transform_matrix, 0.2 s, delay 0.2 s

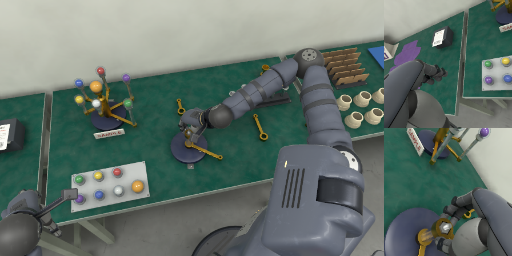R 502 -117 115, 3 3 -100, 99 11 3, 23, tips 16 27 124, 25 65 126, 6 64 124, -10 43 56, -22 42 51. L 472 382 312, 0 0 -100, -100 0 0, 96, tips 15 12 123, 21 -106 124, 4 -106 125, -13 -107 122, -28 -104 102. Base. Camera 98 242 1008, 39 -36 -85, -67 -74 1
right matrix: -0.115 0.993 0.026 0.502 0.993 0.114 0.025 -0.117 0.022 0.028 -0.999 0.115; gripper: 0.023; thumb: 0.016 0.027 0.124; index: 0.025 0.065 0.126; middle: 0.006 0.064 0.124; ring: -0.010 0.043 0.056; little: -0.022 0.042 0.051
left matrix: 0.000 -1.000 0.000 0.472 -1.000 0.000 -0.001 0.382 0.001 0.000 -1.000 0.312; gripper: 0.096; thumb: 0.015 0.012 0.123; index: 0.021 -0.106 0.124; middle: 0.004 -0.106 0.125; ring: -0.013 -0.107 0.122; little: -0.028 -0.104 0.102
base: 0.000 0.000 0.000

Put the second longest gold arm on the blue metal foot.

right matrix: -0.115 0.993 0.026 0.502 0.993 0.114 0.025 -0.116 0.022 0.029 -0.999 0.060; gripper: 0.008; thumb: 0.017 0.048 0.118; index: 0.022 0.050 0.121; middle: 0.006 0.058 0.122; little: -0.021 0.041 0.051
left matrix: 0.000 -1.000 0.000 0.473 -1.000 0.000 0.000 0.382 0.000 0.000 -1.000 0.311
